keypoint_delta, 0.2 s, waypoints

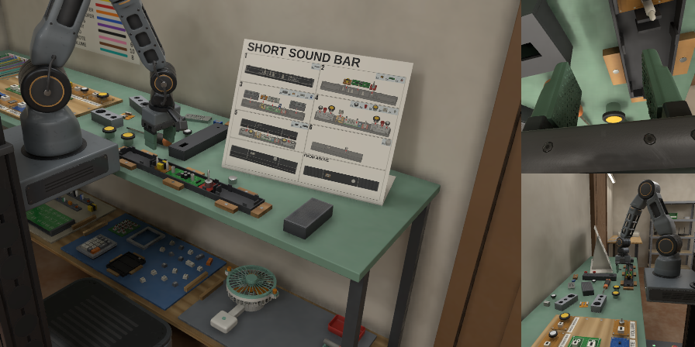R -262 626 1382, -11 99 8, -62 -1 -78, 57. Base. Camera 695, 2 46 89, 100 -4 0

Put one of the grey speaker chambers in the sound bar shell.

R482498552509501501499501498
